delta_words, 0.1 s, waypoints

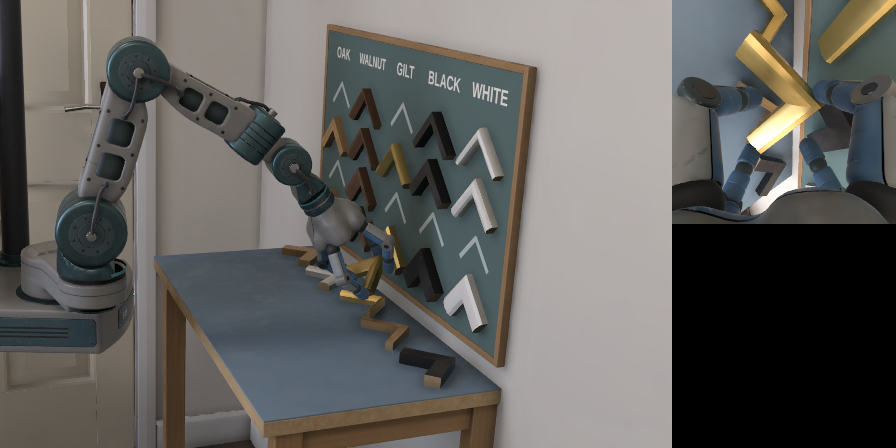R 88 528 1594, 58 78 21, 76 -44 -47, 62, tips 0 -43 156, 52 0 158, 0 38 155, -52 0 158. Base. Camera 641, 1 27 96, 100 -5 0

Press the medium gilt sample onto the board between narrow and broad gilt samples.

R up 30 away 40 tipaway 7 tipright 17 close 1t500501501i485500497m500499500r515500497 B500500500
